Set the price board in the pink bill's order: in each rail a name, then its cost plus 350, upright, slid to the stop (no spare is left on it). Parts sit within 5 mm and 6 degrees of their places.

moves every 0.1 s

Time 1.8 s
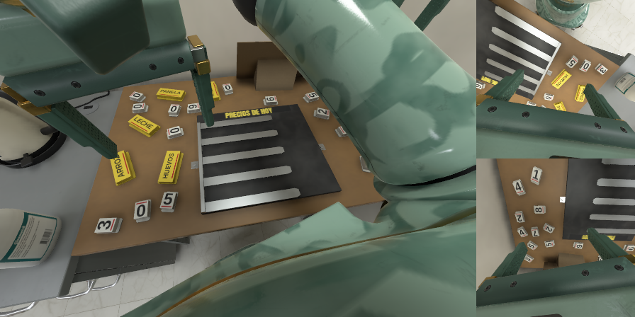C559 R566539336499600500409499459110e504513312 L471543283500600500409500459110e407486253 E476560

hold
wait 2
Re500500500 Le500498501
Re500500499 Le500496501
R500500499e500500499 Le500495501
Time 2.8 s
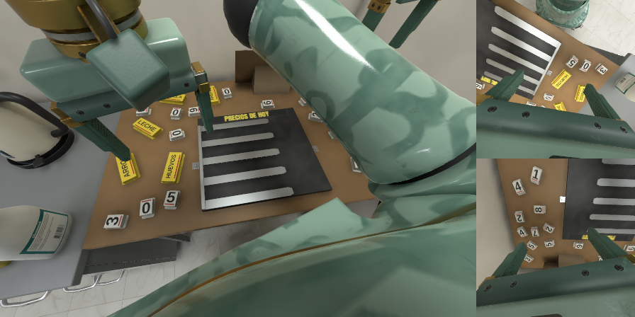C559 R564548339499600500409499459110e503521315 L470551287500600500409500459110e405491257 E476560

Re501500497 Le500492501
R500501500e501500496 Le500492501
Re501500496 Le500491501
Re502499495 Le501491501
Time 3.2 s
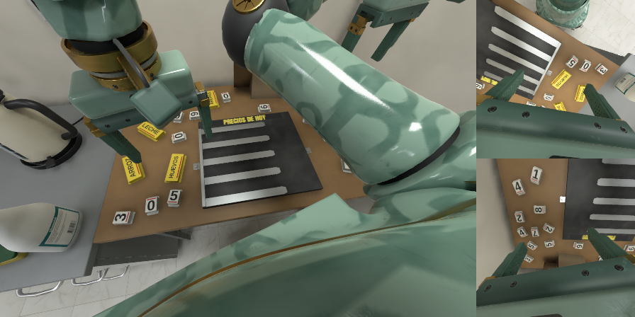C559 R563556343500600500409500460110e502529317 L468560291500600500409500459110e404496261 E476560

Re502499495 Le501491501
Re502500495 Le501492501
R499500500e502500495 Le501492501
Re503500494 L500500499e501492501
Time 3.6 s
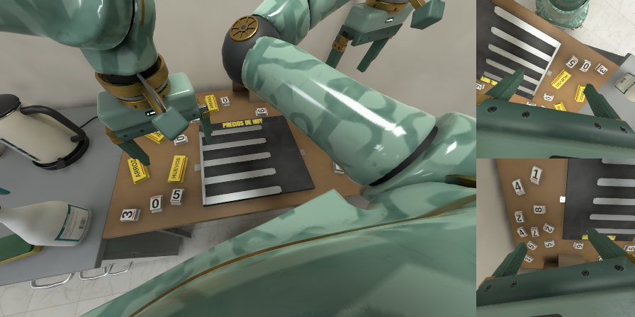C559 R561565347500600500409500460110e501537318 L466568294500600500409500459110e403500265 E476560

Re503499494 Le501491501
Re504499494 Le501492501
Re504500494 Le501493501
Re504499493 L500499500e501492501
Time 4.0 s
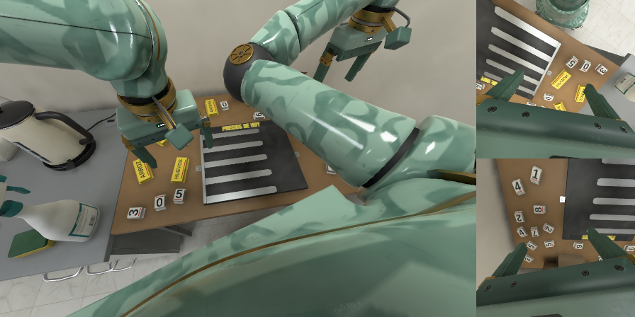C559 R560573350500600500409500460110e501546319 L465577298500600500409500459110e402506268 E476560

Re504499493 Le501492501
Re504499493 Le501492500
R500500499e505500493 Le501493500
R500499500500500501500e505499492 L500499499e501493500
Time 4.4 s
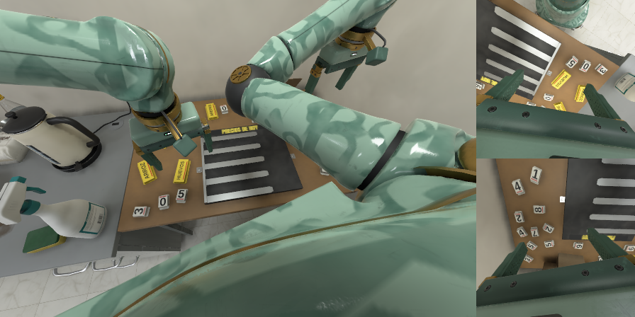C559 R558582352500600500408500460110e501554318 L464585300500600500409500459110e401511272 E476560

Re506499492 Le501492501
R500499499e505500492 L501499499e501493500
Re503500494 Le501495500
Re502500495 Le500496500
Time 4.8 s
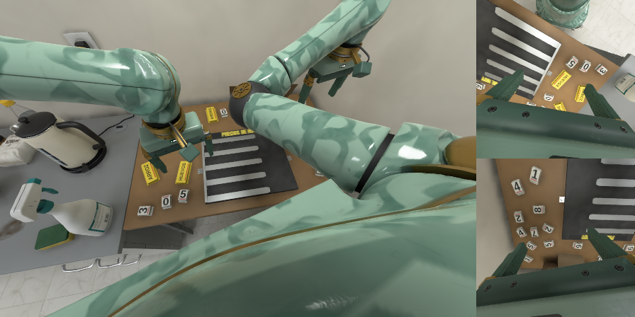C559 R558589354499600500408499460110e502561318 L463592302500600500409500459110e401516274 E476560

hold
Re501499498 Le500497499
hold
L500498500
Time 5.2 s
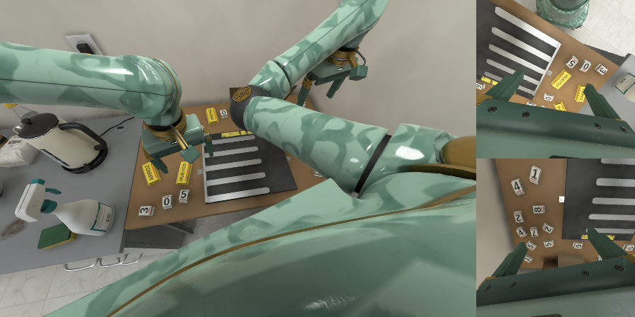C559 R557590355499600500408499460110e503563317 L463594303500600500409500459110e401516275 E476560

hold
hold
hold
R510514490497499495500e501513494 L492502489
R521530481493498490500e506531488 L482506477
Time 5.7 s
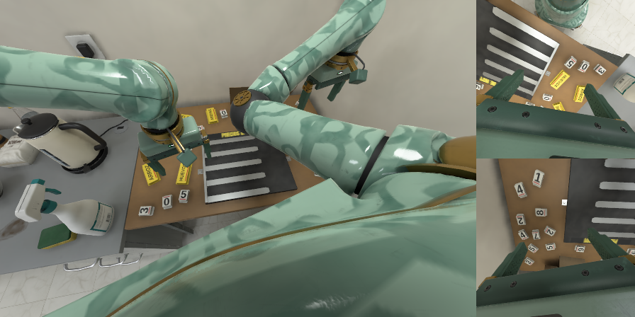C559 R559593354502600498409501459110e503565316 L461594301500600500409500459110e399516273 E476560

R533542472491497485500e514551480 L471510464
R541546467489496481500 L466512458500501500500
R547547460487495479500 L472510464
R551545454486493478500 L481506475
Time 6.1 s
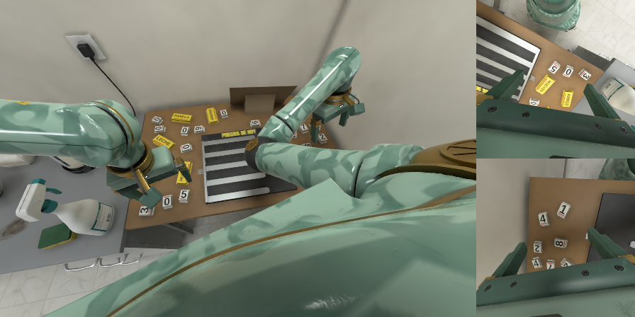C559 R578614338532593481415519451110e512589305 L449600285501600501409501460110e387518264 E476560

R553540450486492478500e543563441 L491503487
R553535448485490478500e561559427
R551529446483488479500e574548418
R548526444482486480500e573530414
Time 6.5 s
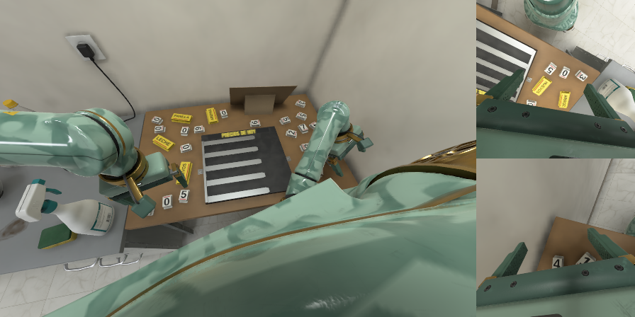C559 R597626319559575470430530436110e535613276 L447600283501600500409501460110e384519261 E476560

R545522444481484482500e560512417
R542520445480482484500
R537521445478480487500
R533525445476477490500
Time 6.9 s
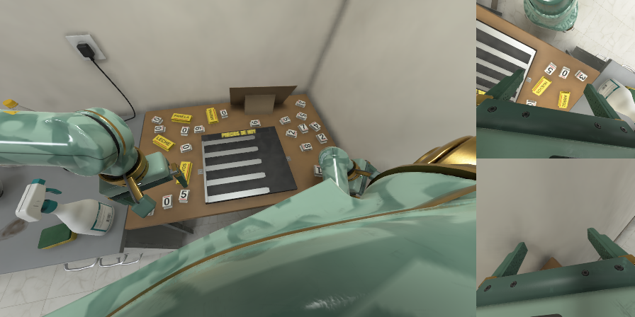C559 R616636294584546473461518410110e560613241 L447600283500600500409500460110e384519261 E476560

R523535445474474496500
R512547447474473502500
R497558453476474508500
R484565461479476513500
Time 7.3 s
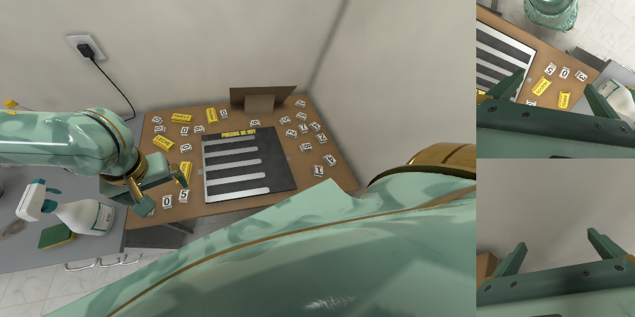C559 R618658274590543492499483402110e579598219 L447600283500600500409500460110e384519261 E476560

R471568471484479518500
R462569478487482520500
R455568485490484522500
R450566490492485523500
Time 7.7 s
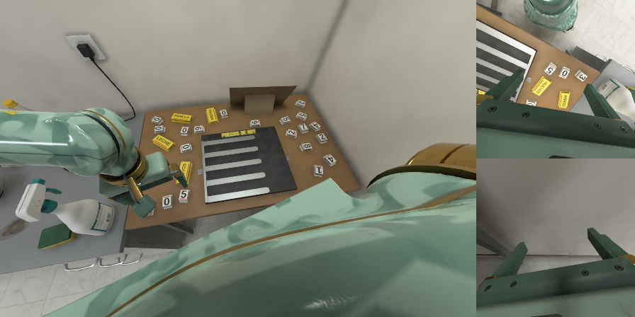C559 R602687265575566504531470410110e580597218 L447600283500600500409500460110e384519261 E476560

R445563497495487523500
R442560502496488523500
R443552508498490523500e488516521
R447543512499491521500e489515521
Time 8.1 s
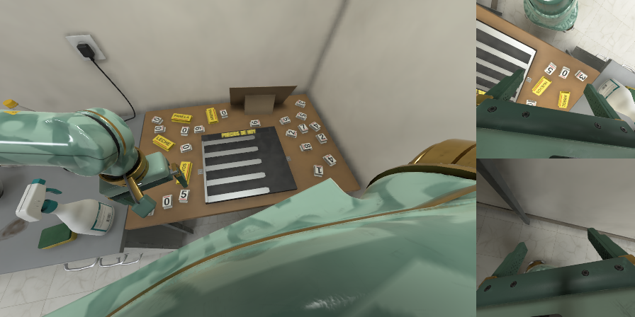C559 R578712266550586511554479418110e574604225 L447600283500600500409500460110e384519261 E476560

R458532514500494517500e490512518
R469522512501496512500
R483510508501498507500
R494503503500499503500
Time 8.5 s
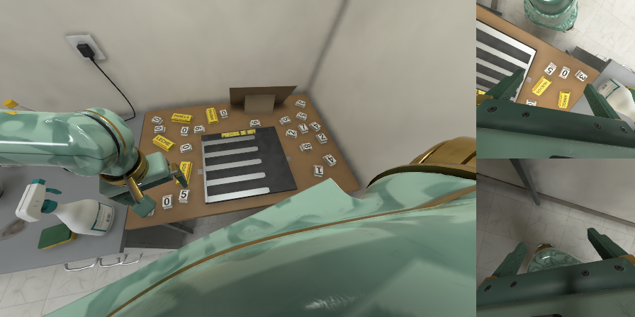C559 R567719270537592514560488421110e570608231 L447600283500600500409500460110e384519261 E476560

hold
hold
hold
hold
B500499498
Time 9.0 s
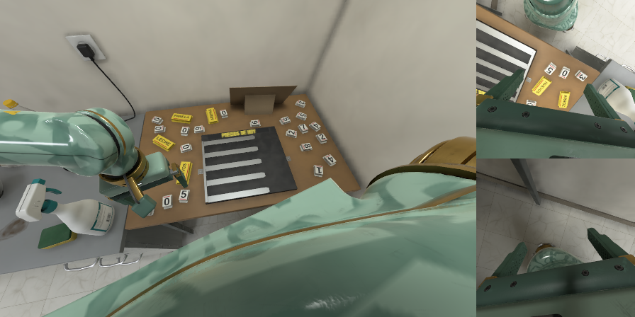C559 R567720270536592514560488421110e570608231 L447600283500600500409500460110e384519261 E476560

B502498490
B504495480
B505492469
B507489459
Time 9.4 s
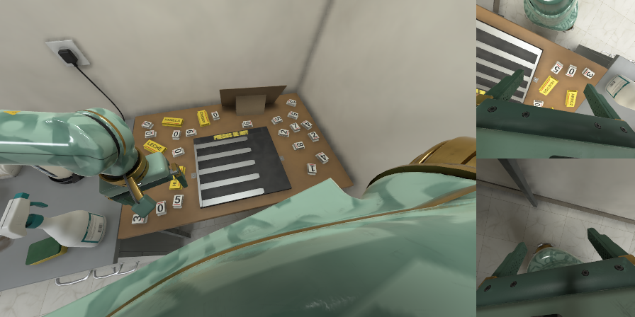C559 R567719270536592514560488421110e570608232 L447600283500600500409500460110e384519259 E476560

B509486450
B510484441
B511482433
B512480427
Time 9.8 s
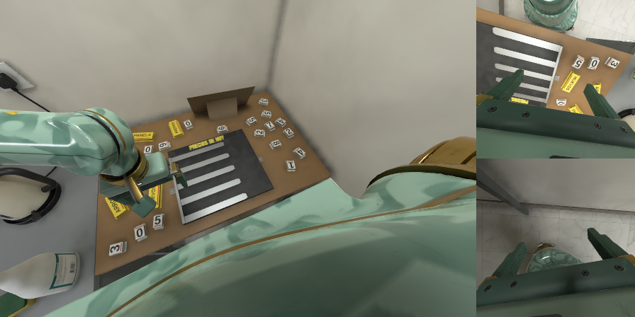C559 R567719270536592514560488421110e570608232 L447600283500600500409500460110e383519257 E476560

B513479423
B513478420
B514478418
B514478418
